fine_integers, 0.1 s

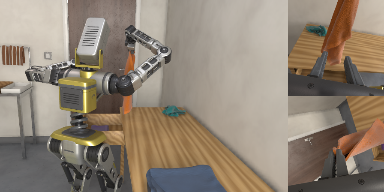R 473 -87 1290, 73 20 -65, -62 -17 -76, 4. L 426 151 1103, 32 -87 -37, -94 -34 0, 37. Base. Camera -1015 -679 1363, 92 30 -24, 32 -95 5
47323,-8686,129018,-18862,14358,-6644,400,42561,15126,110272,17846,-12499,12043,3736,0,0,0

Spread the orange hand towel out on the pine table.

47314,-8701,129040,-18857,14346,-6655,0,42548,15128,110290,17849,-12500,12049,3736,0,1,-873
